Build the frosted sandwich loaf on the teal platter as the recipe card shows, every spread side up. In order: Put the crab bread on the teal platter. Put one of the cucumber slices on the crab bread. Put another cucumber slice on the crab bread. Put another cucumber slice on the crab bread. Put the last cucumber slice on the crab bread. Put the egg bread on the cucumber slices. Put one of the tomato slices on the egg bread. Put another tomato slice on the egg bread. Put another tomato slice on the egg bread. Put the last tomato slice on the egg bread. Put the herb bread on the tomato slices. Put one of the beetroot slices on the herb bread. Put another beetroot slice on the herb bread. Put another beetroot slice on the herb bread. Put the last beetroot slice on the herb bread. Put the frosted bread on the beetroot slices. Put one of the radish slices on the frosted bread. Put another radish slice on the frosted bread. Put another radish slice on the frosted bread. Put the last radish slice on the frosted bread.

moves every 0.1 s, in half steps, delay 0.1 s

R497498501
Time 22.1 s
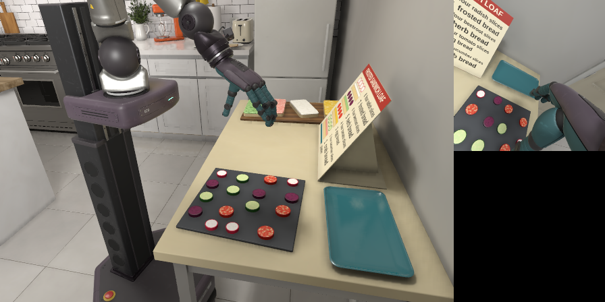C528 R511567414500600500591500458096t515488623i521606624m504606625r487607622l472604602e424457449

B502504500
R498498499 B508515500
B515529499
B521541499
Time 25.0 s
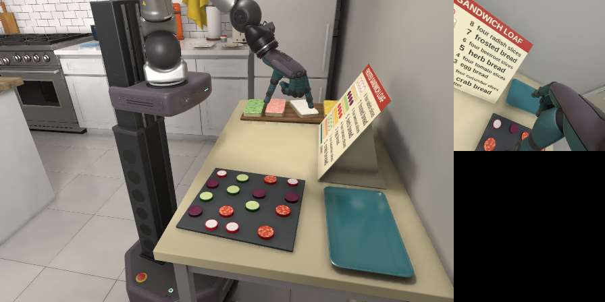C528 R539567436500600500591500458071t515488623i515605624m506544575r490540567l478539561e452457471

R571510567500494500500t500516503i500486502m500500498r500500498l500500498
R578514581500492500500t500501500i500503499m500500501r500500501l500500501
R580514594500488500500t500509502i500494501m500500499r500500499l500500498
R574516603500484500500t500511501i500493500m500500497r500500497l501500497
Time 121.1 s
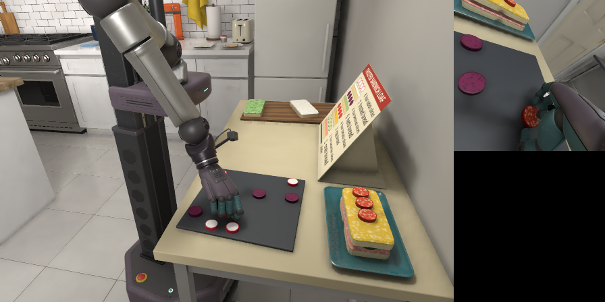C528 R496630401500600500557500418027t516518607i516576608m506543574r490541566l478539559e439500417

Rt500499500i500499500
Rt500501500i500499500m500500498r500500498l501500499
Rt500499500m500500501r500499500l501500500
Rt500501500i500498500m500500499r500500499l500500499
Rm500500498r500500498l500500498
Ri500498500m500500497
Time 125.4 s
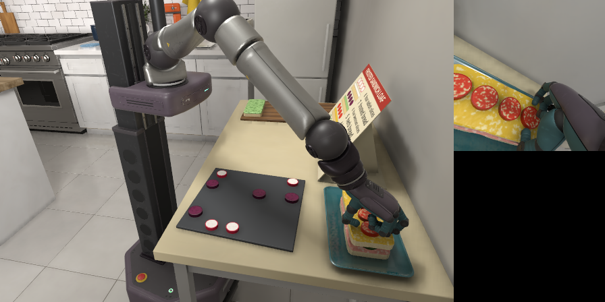C528 R574618369500600500593500463029t516516607i516578608m506543574r490540566l479539559e495514426

R497458501t500499500
R497464501
hold
hold
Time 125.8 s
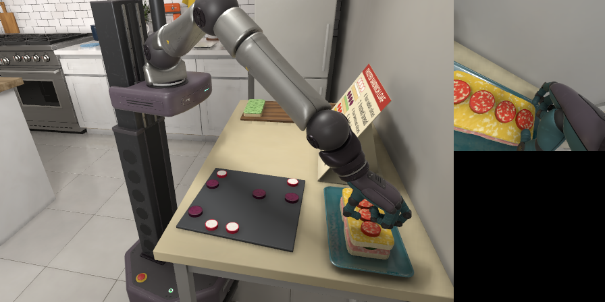C528 R574612369500600500593500463030t516516607i516578608m506543574r490540566l479539559e494510427

hold
R489484524t500496505i499505508
R477470549t500492513i499515517
R464466583500504500500t500482516i500521515
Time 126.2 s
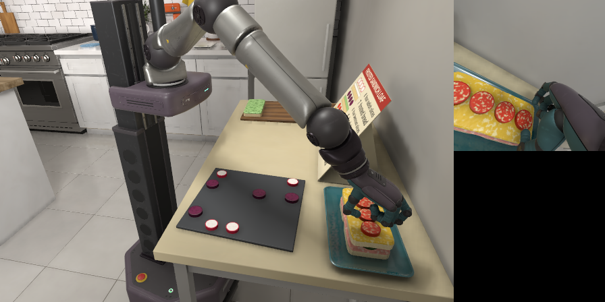C528 R574612369500600500593500463031t516515607i516579608m506543574r490540566l479539559e494509427

R455478607500506500500t500479511
R450492622500510500500t502485504i501507501
R448498626500514500500t500494500i500503499
R452500627500518500500t499498500
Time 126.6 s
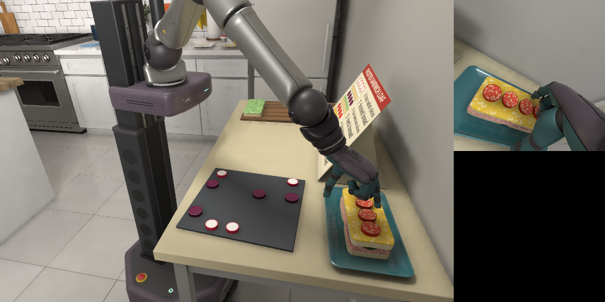C528 R567607387500600500591500459065t516492624i515602625m506543574r490540566l479539559e488494433

R455500631500520500500
R459500632502520501500i500503499
R459500630501522503500e517454568
R462502629501524503500e524460571
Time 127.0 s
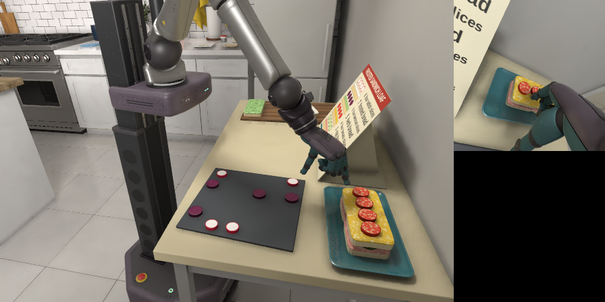C528 R559607410501600500586499449066t515490624i515599626m506543574r490540566l479539559e487483443

R463502631499524502500e527466575
R465502632500522500500e529472575
R468502631500520500500e530478573
R468502629500518500500e529484571
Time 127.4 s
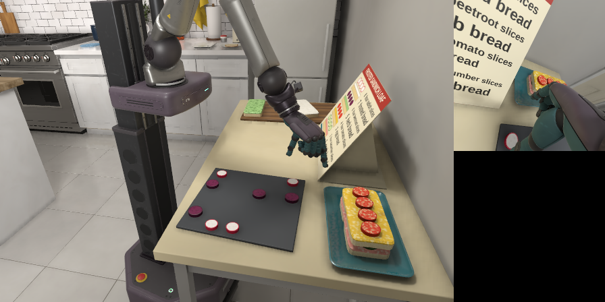C528 R553607434500600500577500437066t515491624i515600626m506543574r490540566l479539559e491476455

R468504631500516500500e528488566
R469504632502512501500e525494563
R471504632501508503500e526498561
R472502631
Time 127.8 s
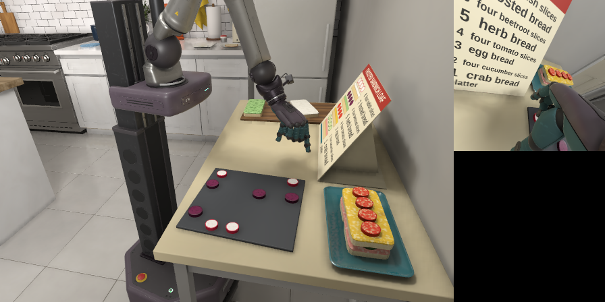C528 R547608458500600500570500429066t515490624i515600626m506543574r490540566l479539559e496474468

R472502631
R474502631500496500500
R473502633500490500500
R474502631500486500500
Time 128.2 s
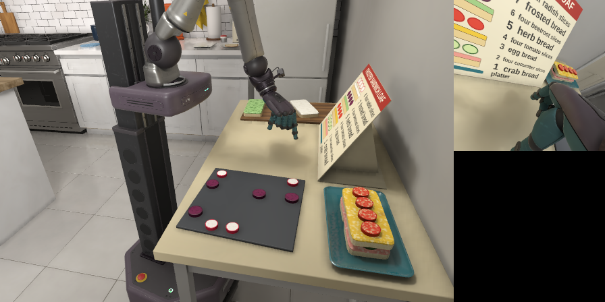C528 R543608482500600500569500428066t515490624i515600626m506543574r490540566l479539559e501474479

R474502631500482500500
R476502632502478501500
R476502632502474501500
R477502630502472501500
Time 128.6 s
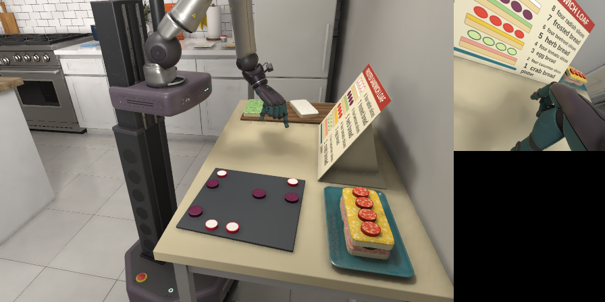C528 R539609507500600499577500436066t515490624i515600626m506543574r490540566l479539559e506476490

R478502633500470500500e522524560
R478502633500470500500
R478502633500470500500
R478502631503470499500
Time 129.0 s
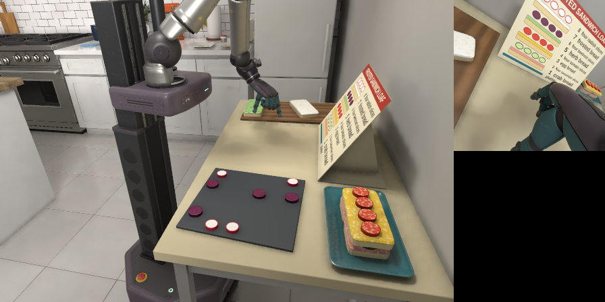C528 R535610531499600499587500451066t515490624i515600626m506543574r490540566l479539559e510480501

R478502631503470499500
R478502631502472501500
R480502632500476500500
R480504632500480500500
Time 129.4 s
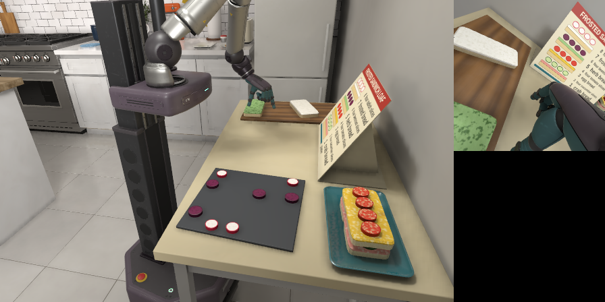C528 R532610552500600500594500466066t515490624i515600626m506543574r490540566l479539559e511485514

R480506627500482500500
R481510613501488498500
R484516594503492499500
R487522568
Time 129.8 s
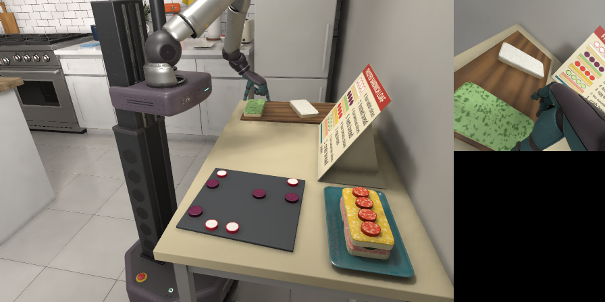C528 R529611578500600499598500479066t515490624i515600626m506543574r490540566l479539559e512492526

R493526542
R497518520500498500500
hold
R498500499
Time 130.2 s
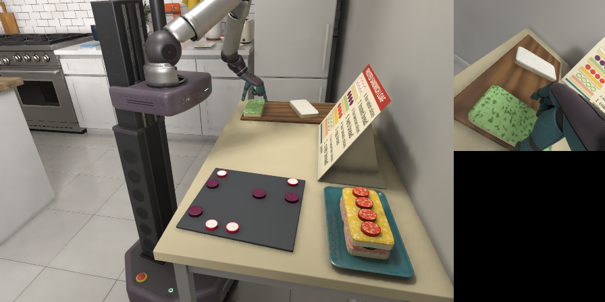C528 R527616588500600500598500480066t515490624i515600626m506543574r490540566l479539559e512498534

hold
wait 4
R499498497
hold
hold
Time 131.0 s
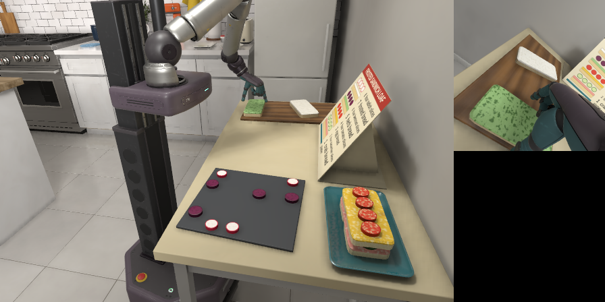C528 R527616588500600500598500481066t515490624i515600626m506543574r490540566l479539559e512498534

R499514497
R497530497500502500500
R496540499
R498538499
R498530499
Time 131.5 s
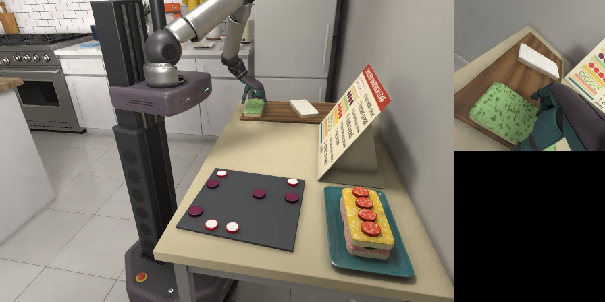C528 R527619588499600500598500480066t515490624i515600626m506543574r490540566l479539559e513501535

R498518499
R498508499
hold
hold
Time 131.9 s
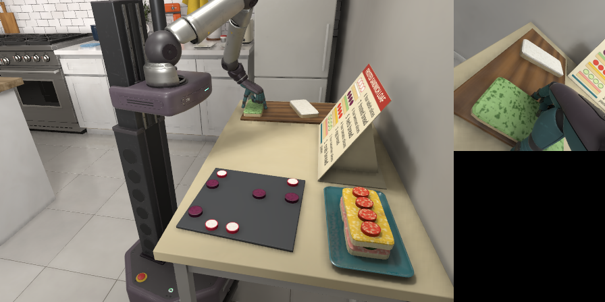C528 R527624588499600500598500480066t515490624i515600625m506543574r490540566l479539559e514504537

hold
Rt500513501i500490500
Rt500514499
Rt500512496i500491498
Rt500507494i500494494
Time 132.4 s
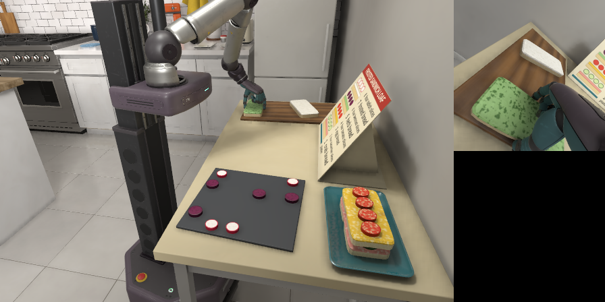C528 R527625588499600500598500480050t515502624i515591626m506543574r490540566l479539559e514504537

Rt500502501i500498500m500500499r500500499
Rt500502502i500498501l500500499
Rt500504499i500497499m500500498r500500498
hold
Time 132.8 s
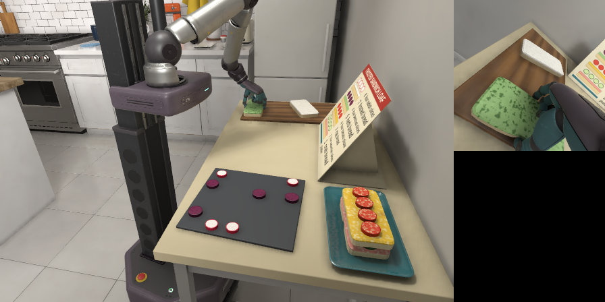C528 R527625588499600500598500480047t515505623i515589624m506543573r490540565l478539559e514504537

hold
hold
hold
R498480499
R498460499
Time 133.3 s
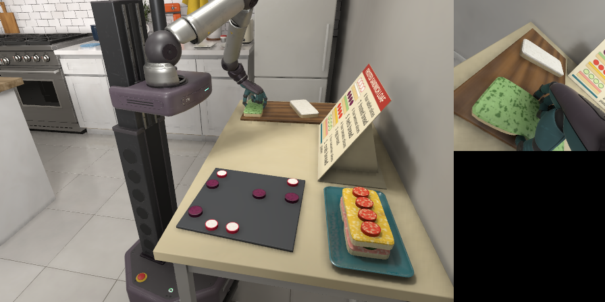C528 R527625588499600500598500480042t515508620i515587622m506543572r491540564l478539558e514504537

R498436499
R498420495l501500499
R499406474
R498404448500502500500
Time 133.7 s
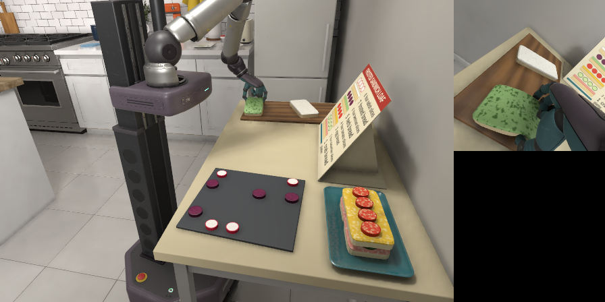C528 R527615588500600500598500480042t515508620i515587622m506543572r491540564l479539558e512497533

R497424411500504500500
R496452385500508500500
R498476369500514500500
R500486365500518500500
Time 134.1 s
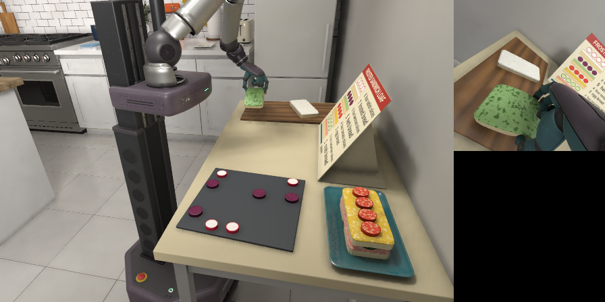C528 R527602577500600500598500478042t516508620i515587622m506543572r491540564l479539558e508483520

R500490363500522500500
R498492363498524499500
R500494363498526499500
R500494363498528499500
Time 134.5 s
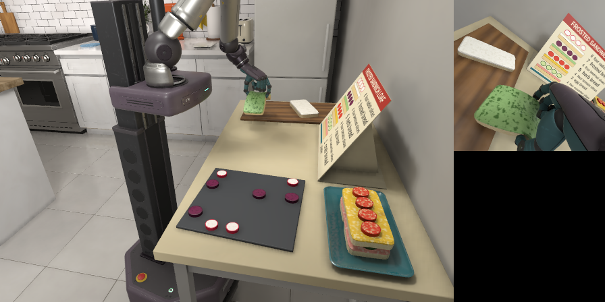C528 R527599553500600501595500467042t515508620i515587622m506543572r491540564l479539558e503475507

R502492364500530500500
R503492362499530502500
R505492363499528502500
R507492364500526500500
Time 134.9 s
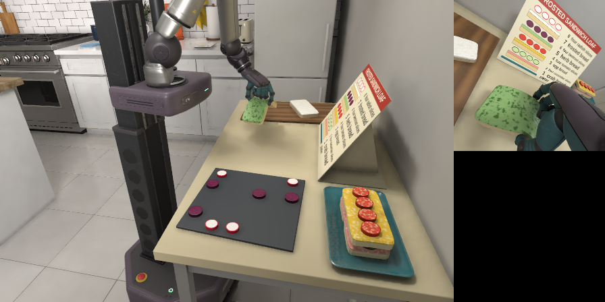C528 R528598525500600500586500449042t515508620i515587622m506543572r491540564l479539558e497469496

R509492364500522500500
R509492364498520499500e459482444
R511492363498514499500e460484447
R513492364498510499500
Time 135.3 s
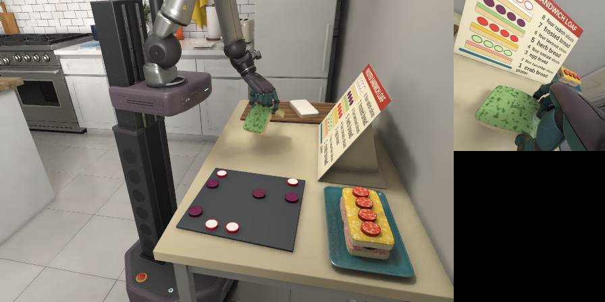C528 R530597500499600500578501437042t515508620i515587622m506543572r491540564l479539558e489464486

R515492365
R517492365500500500500
R520490367501494498500
R523490365501490498500
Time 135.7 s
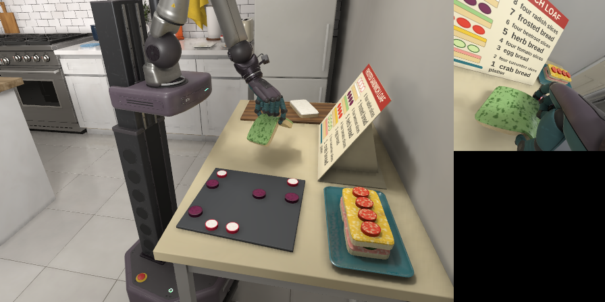C528 R533596476499600500575501434042t515508620i515587622m506543572r491540564l479539558e482462477

R525492366498486499500
R527492367498482499500
R532492369498476499500
R537490369500474500500
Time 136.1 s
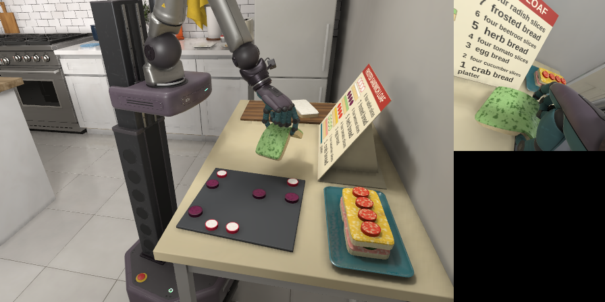C528 R537595452499600500580501440042t515508620i515587622m506543572r491540564l479539558e477463468

R540492372500472500500
R545492374501472498500
R551492376499472497500
R559492379499472497500
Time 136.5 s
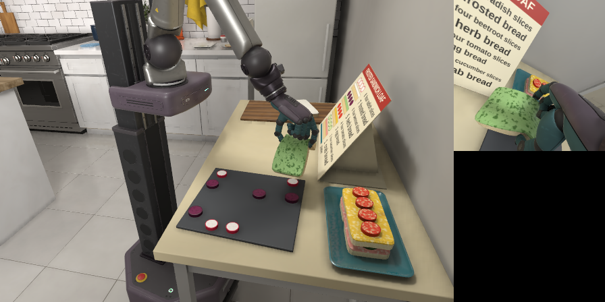C528 R545594428499600500589501455042t515508620i515587622m506543572r491540564l479539558e474468454

R569494385498474499500
R578496390500476500500e533562440
R586498398501480498500e549568450
R590502404499484497500e555574457
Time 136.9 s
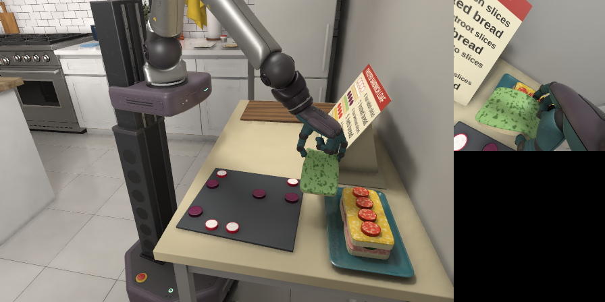C528 R557593406499600500596501471042t515508620i515587622m506543572r491540564l479539557e475478440

R586510413499490497500
R576522422498494499500
R557542445
R534560466
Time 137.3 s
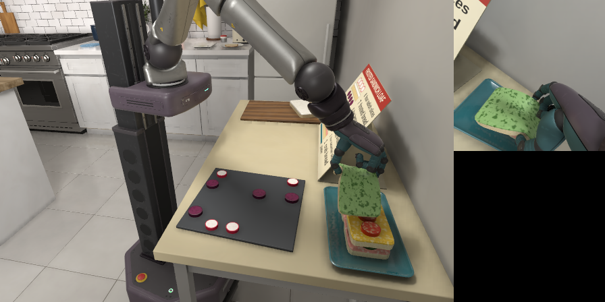C528 R573595390499600501598501479042t515508620i515587622m506543572r491540564l479539557e486492433

R514566486499500497500
R504562495
R499550502
R499538502
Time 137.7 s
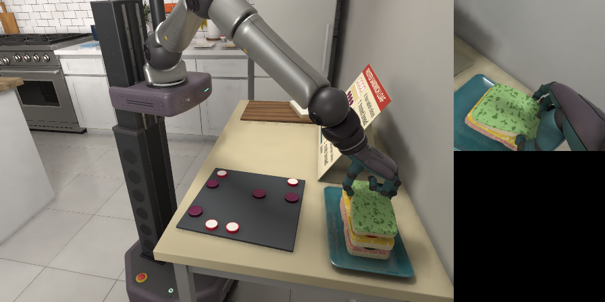C528 R577607385499600500598501479042t515508620i515587622m506543572r491540564l479539557e490503428

R497520501
R497508501
hold
hold
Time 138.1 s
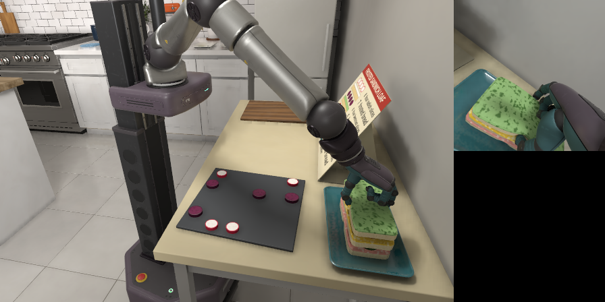C528 R577612385500600500598500479042t515508620i515587622m506543572r491540564l479539557e491507427

hold
hold
R499498504
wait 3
R499500502i500499500
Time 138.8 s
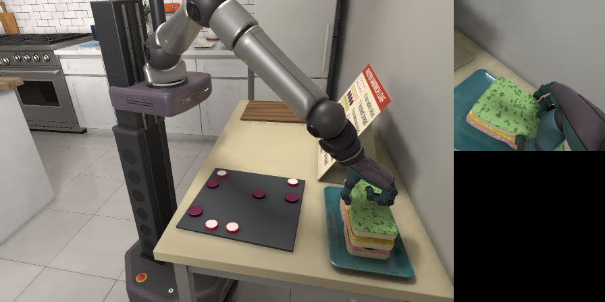C528 R577612385500600500598500479042t515508620i515587622m506543572r491540564l479539557e491506427

Rt500496502i500503502l500500501
Rt502488505i500511504m500500501r499500501
Rt499484504i500512503m500500502r500500502l500500502
Rt501489502i500510501r500500502
Rt499494499
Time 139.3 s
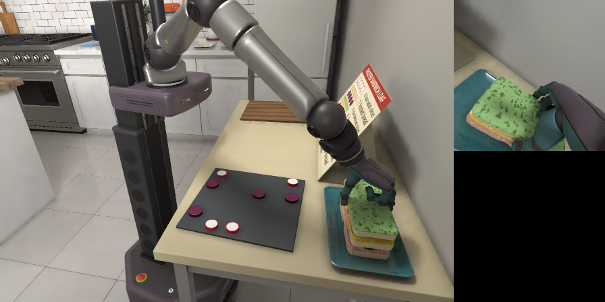C528 R577612385500600500598500479059t516496624i515598625m506543573r490540565l479539559e491507427

Ri500502500
Ri500501500
R497490501
R497478501
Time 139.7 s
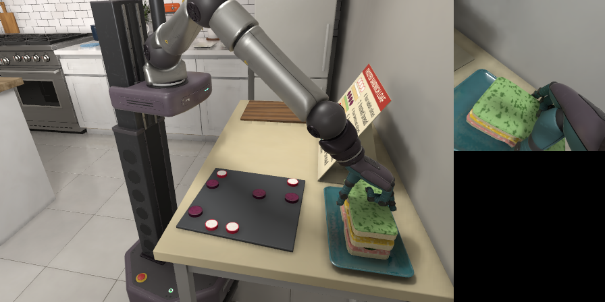C528 R577612385500600500598500479068t515491624i515603625m506543574r490540566l479539560e491507427

R497460501
R499448502
R499458502
hold
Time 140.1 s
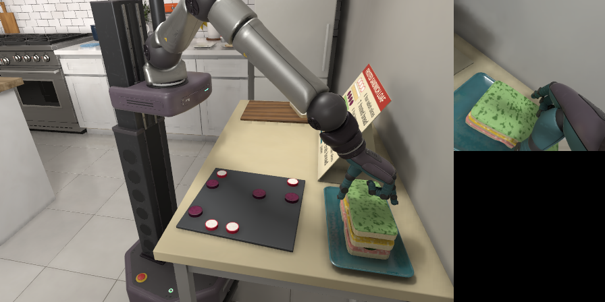C528 R577607385500600500598500479068t515490623i515603625m506543574r490540566l479539560e490503428

hold
hold
R476492519500504500500t499508501i500495501
R450486537500512500500t500514499i500488501
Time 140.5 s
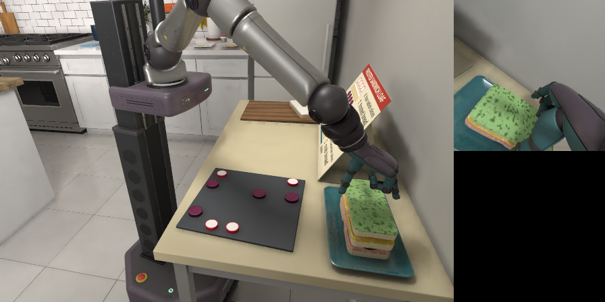C528 R577604385500600500598500479068t515490623i515603625m506543574r490540566l479539560e490501429

R420484560500522500500t500514496i500487499
R404490573500528500500t500512490i500490494
R395500580500534500500t501512484i501488484
R393512579500538500500t501510493i500492494
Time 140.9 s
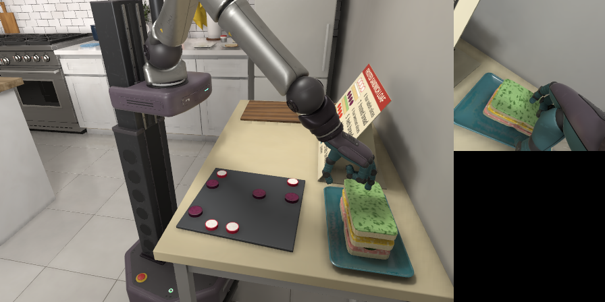C528 R566602394500600500595500468043t515507620i515588623m506543574r490540566l479539560e483490433

R402540574501540503500t500511499i501487494m500500498r500500498l500500498
R414566564501538503500t499501496i500499493m500500501r499500500l500499500
R434580550501530503500t500505496i501495497m500500499r500500499l500500499
R450580537500524500500t500496496i500505496m500500501r500500501l500500501e509542465
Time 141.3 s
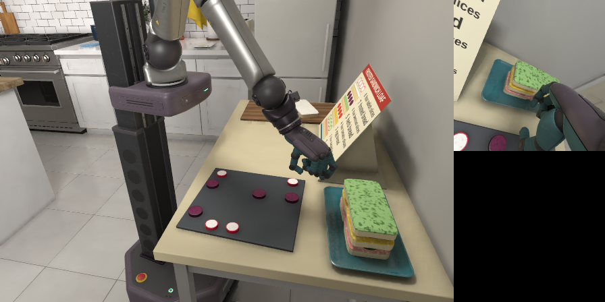C528 R548608408500600500584500446024t516519612i516574612m506543573r490540565l479539559e479482438

R467566526500516500500t500502500i501496498m500500499r500500499l500501500e506544462
R478550518500510500500t500496500i500504499m500500501r500500501l500500501
R490528509t500497499i500503499
hold
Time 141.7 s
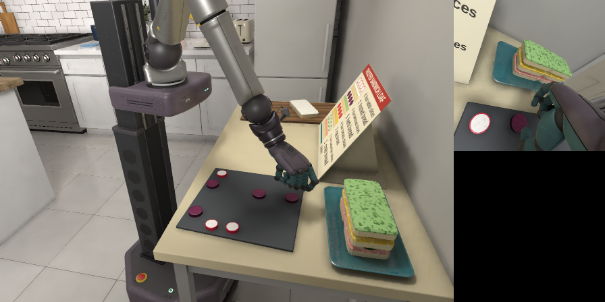C528 R541620413500600500578500437025t516519608i516575608m506543573r490540565l478539559e480489432

hold
hold
R499520504
R499540504
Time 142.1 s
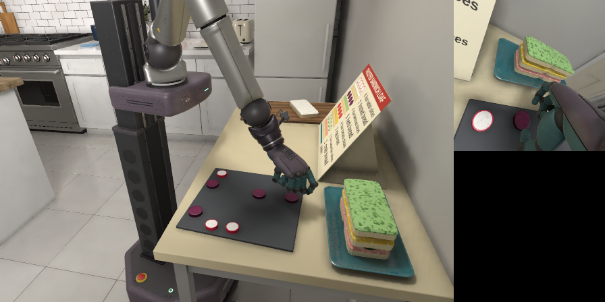C528 R541622413500600500577500436031t516515607i516579608m506543574r490540566l478539560e481490431

R499546504
R499532502
R499516502
hold
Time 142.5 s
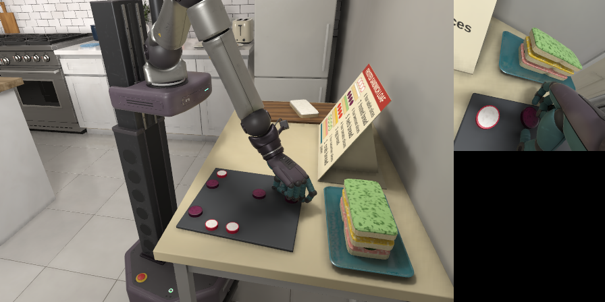C528 R541630414500600500577500436031t516515607i516579608m506543574r490540566l478539560e482497427

hold
hold
Rt500504499i500495500
R497500501t500505499
Rt501505500i501495500
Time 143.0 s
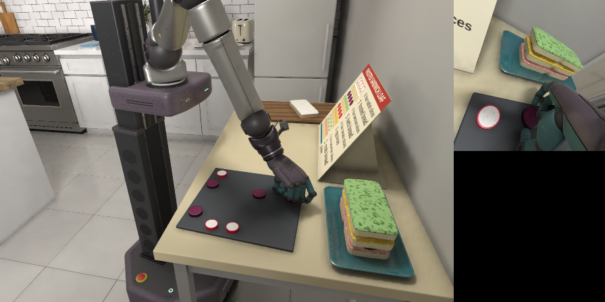C528 R541630414500600500577500436027t516517607i516576608m506543574r490540566l478539560e482497427

Rt501504500i501496500
R499500502t500501500i500499500
Ri500498499m500500499r500500499l501500499
Rm500500497r500500497l501500498
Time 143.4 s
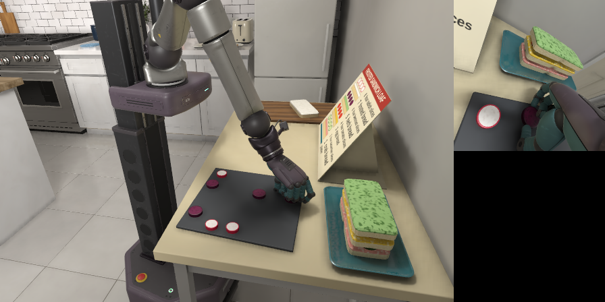C528 R541630414500600500577500436022t516521606i517572608m506543574r490540566l478539560e482498427

Rt500501500i500498500l501500497
Ri500498500m500500497r500500497
Rr500501498l500501498
Rt500502500i500498500m500500498
hold
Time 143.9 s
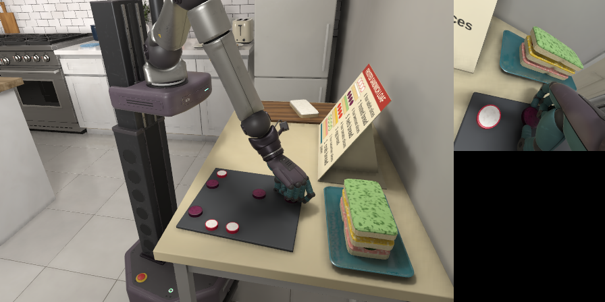C528 R541630414500600500577500436020t516522606i517570607m506544570r490541562l479540556e482498427

R498494499
R500474500i500498500
R504448500m500500501
R517414496500492500500t501501500r500500501l500500501
R531392490500480500500m500500502
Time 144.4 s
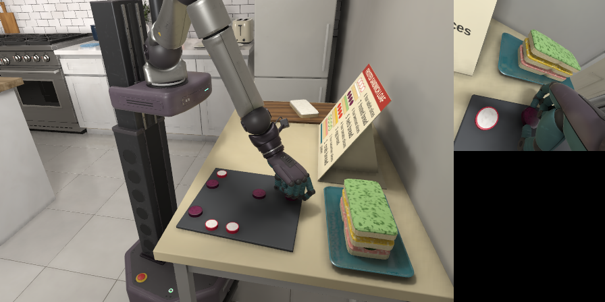C528 R541626413500600500577500436019t516522607i517570608m506543569r490541562l479540556e482494429

R550382487500468500500
R567388482500462500500r500500501l500499501
R589416474500458500500m500500501
R608450468500456500500r500500501
